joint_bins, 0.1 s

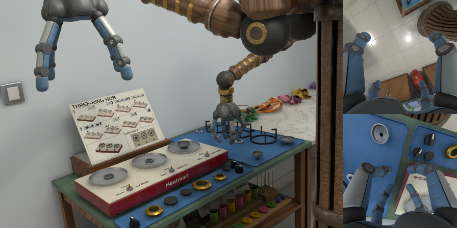R joints 72 82 -123 134 60 -73 30, 428 -297 115, 1 0 -100, 78 63 1, 64, tips 0 -41 179, 41 0 179, 0 42 179, -42 0 179. L joints -6 113 72 115 -118 -96 -25, 359 624 581, 0 0 -100, 0 -100 0, 195, tips 0 110 179, 110 0 179, 0 -110 179, -110 0 179. Torso joints 444. Base. Camera -171 1145 661, 51 -82 -25, -86 -51 -10

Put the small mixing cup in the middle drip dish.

138 129 119 134 119 130 127 83 128 128 128 128 128 128 128 128 128 128 128 128 128 128 128 128 128 128 128 255 128 128 128 128 128 128 128 128 128 128 128 128 128 128 128 128
